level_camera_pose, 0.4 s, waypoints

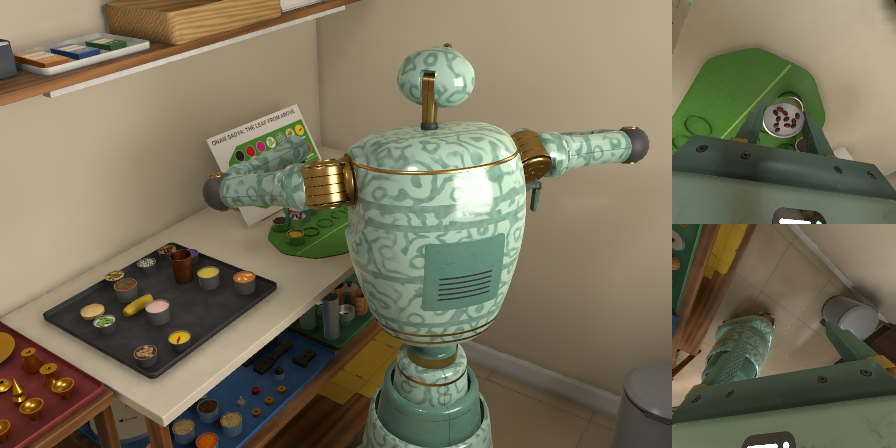R 502 902 1734, 0 100 0, 97 0 25, 110. L -136 896 1706, 0 100 -1, -99 1 12, 49. Base. Camera 994, -1 47 88, 100 3 0
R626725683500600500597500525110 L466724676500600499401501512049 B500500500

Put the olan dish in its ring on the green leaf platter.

L484727709500600500405500531039
